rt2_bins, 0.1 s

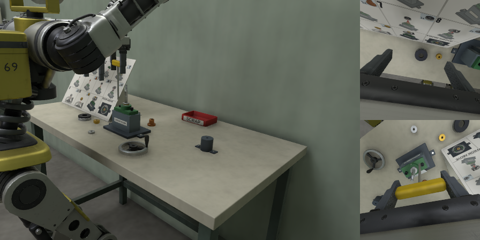R 346 43 246, 0 0 -100, 25 97 0, 83. L 374 260 186, 0 0 -100, 0 -100 0, 110. Base. Camera -297 -838 388, 72 62 -30, 66 -74 6

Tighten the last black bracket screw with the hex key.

0 126 127 129 127 129 157 85 128 128 128 128 128 128 0 128 128 128
